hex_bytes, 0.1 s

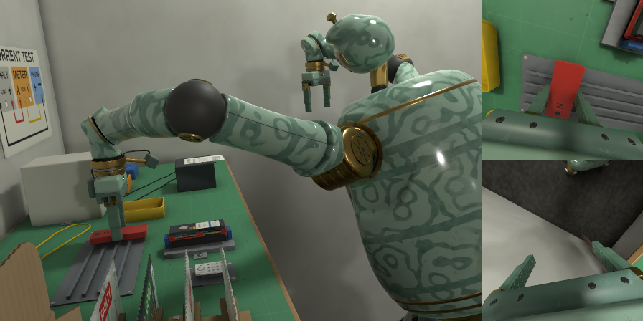R 252 171 1614, 0 100 0, -66 0 -75, 110. L -285 310 905, -1 100 -1, 12 0 -99, 47. Base. Camera 338, -2 20 98, 100 10 0

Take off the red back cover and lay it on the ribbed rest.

8008008008008008000008077FF80A800800800AB7800800800
